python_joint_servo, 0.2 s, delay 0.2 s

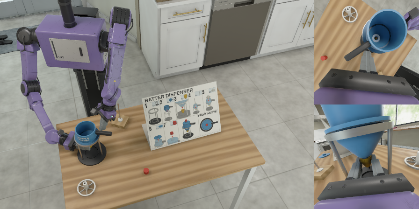R joints 30 4 127 59 119 50 -123, 510 163 840, 13 99 1, 99 -13 0, 30. L joints 155 15 -3 121 21 -23 118, 481 245 965, 27 -25 -93, -69 -72 0, 0. Torso joints 765. Base. Camera 1361 629 2132, -67 -9 -74, -13 99 0
right.servo_j([0.530, 0.076, 2.223, 1.035, 2.068, 0.874, -2.140])
right.gripper.move(0.030)
left.servo_j([2.699, 0.254, -0.047, 2.115, 0.370, -0.400, 2.061])
left.gripper.move(0.000)
torso.move(0.765)
base.move(0.000, 0.000, 0.000)

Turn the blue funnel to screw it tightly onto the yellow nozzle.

right.servo_j([0.528, 0.077, 2.223, 1.040, 2.069, 0.875, -2.141])
right.gripper.move(0.000)
left.servo_j([2.505, 0.180, 0.008, 1.789, 0.432, -0.555, 2.161])
